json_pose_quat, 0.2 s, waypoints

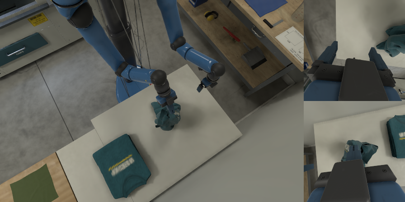R 612 -48 353, 63 1 -77, 1 -100 0, 3. L 573 262 230, 0 0 -100, 0 -100 0, 94. Base. Camera 742 -258 1243, -25 16 -95, 53 85 0
{"right": {"position": [0.612, -0.048, 0.353], "rotation": [0.000, -0.942, -0.007, -0.337], "gripper": 0.003}, "left": {"position": [0.573, 0.262, 0.230], "rotation": [0.000, -1.000, 0.000, 0.000], "gripper": 0.094}, "base": [0.000, 0.000, 0.000]}

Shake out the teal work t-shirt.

{"right": {"position": [0.622, -0.041, 0.398], "rotation": [0.011, -0.925, -0.016, -0.379], "gripper": 0.000}}
